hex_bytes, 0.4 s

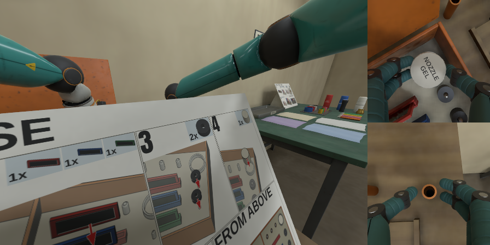R -101 236 541, -31 84 45, 83 1 56, 33, tips 0 -26 145, 12 24 147, -12 25 147. L -247 204 361, 1 93 38, 100 -2 1, 44, tips 0 31 145, 12 -30 146, -12 -31 147. Base. Head -34 18. Camera 286, 0 31 95, 100 0 0

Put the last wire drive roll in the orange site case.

7EE80581C800800800BD38008008008008008008008008007F17F9828800800800C40800800800800800800800800800800800800800800
